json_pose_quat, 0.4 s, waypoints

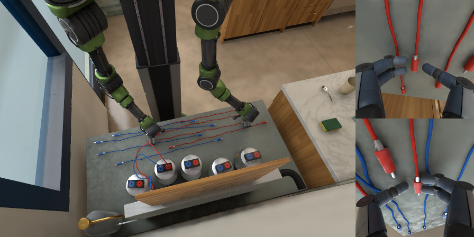R 213 -124 6, 18 -17 -97, 98 6 17, 22, tips 0 -20 130, 12 19 130, -12 19 130. L 183 526 16, 7 19 -98, -100 -5 -8, 27, tips 0 23 129, 12 -21 130, -12 -21 131. Base. Camera 717 23 1250, -46 4 -89, 14 99 -3
{"right": {"position": [0.213, -0.124, 0.006], "rotation": [0.124, 0.687, 0.716, 0.002], "gripper": 0.022, "thumb": [0.000, -0.020, 0.130], "index": [0.012, 0.019, 0.130], "middle": [-0.012, 0.019, 0.130]}, "left": {"position": [0.183, 0.526, 0.016], "rotation": [0.094, -0.722, 0.684, 0.041], "gripper": 0.027, "thumb": [0.000, 0.023, 0.129], "index": [0.012, -0.021, 0.130], "middle": [-0.012, -0.021, 0.131]}, "base": [0.000, 0.000, 0.000]}

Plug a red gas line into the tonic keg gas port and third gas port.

{"right": {"position": [0.204, -0.124, 0.001], "rotation": [0.089, 0.685, 0.722, -0.035], "thumb": [0.000, -0.020, 0.129], "index": [0.012, 0.020, 0.130], "middle": [-0.012, 0.019, 0.131]}, "left": {"position": [0.183, 0.526, 0.001], "rotation": [0.093, -0.722, 0.684, 0.040], "thumb": [0.000, 0.022, 0.129], "middle": [-0.012, -0.022, 0.131]}}
